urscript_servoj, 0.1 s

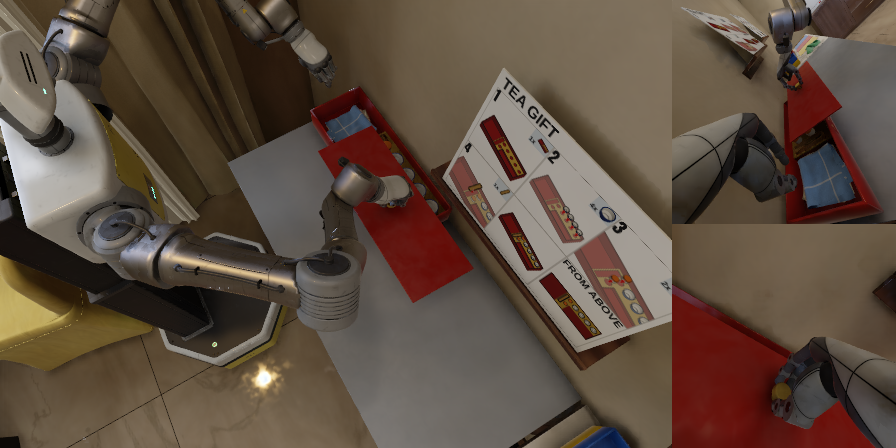R joints 87 66 -116 117 33 -52 109, 653 -269 133, 0 1 -100, 99 -16 0, 20, tips 16 33 134, 26 69 135, 6 70 135, -11 46 60. L joints 110 55 -136 110 78 9 8, 670 134 205, 25 -9 -96, -24 96 -15, 7, tips 16 -34 134, 17 -67 136, 7 -47 80, -11 -43 71. Torso joints 758. Base. Camera 334 -673 1169, 14 37 -92, 87 -48 -6
servoj([1.5160, 1.1581, -2.0213, 2.0394, 0.5739, -0.9004, 1.8984]) # right
rq_move(206) # right
set_thumb([0.016, 0.033, 0.134]) # right
set_index([0.026, 0.069, 0.135]) # right
set_middle([0.006, 0.070, 0.135]) # right
set_ring([-0.011, 0.046, 0.060]) # right
servoj([1.9215, 0.9548, -2.3703, 1.9158, 1.3570, 0.1636, 0.1314]) # left
rq_move(237) # left
set_thumb([0.016, -0.034, 0.134]) # left
set_index([0.017, -0.067, 0.136]) # left
set_middle([0.007, -0.047, 0.080]) # left
set_ring([-0.011, -0.043, 0.071]) # left
set_torso([0.758])
set_base([0.000, 0.000, 0.0000])

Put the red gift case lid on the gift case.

servoj([1.5356, 1.0891, -2.0118, 2.0336, 0.6016, -0.9441, 1.9308]) # right
rq_move(242) # right
set_thumb([0.014, 0.064, 0.121]) # right
set_index([0.023, 0.052, 0.129]) # right
set_middle([0.006, 0.057, 0.130]) # right
servoj([1.9245, 0.9554, -2.3726, 1.9174, 1.3557, 0.1650, 0.1337]) # left
set_index([0.017, -0.067, 0.135]) # left
set_torso([0.757])
set_base([0.000, 0.000, 0.0004])
